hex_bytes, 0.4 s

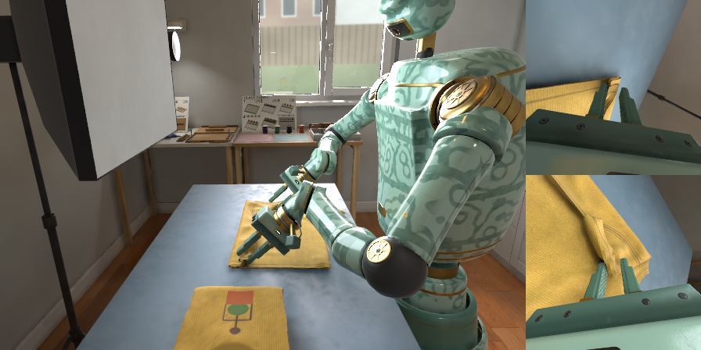R 33 427 1044, -73 68 3, -57 -64 52, 24. L -51 429 724, -73 68 1, -68 -73 2, 22. Base. Camera 461, -1 30 95, 100 2 0

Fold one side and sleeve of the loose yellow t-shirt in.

7F77D77E68747B57F4C7F7F97DD7E388A7F87F9CDA800800800
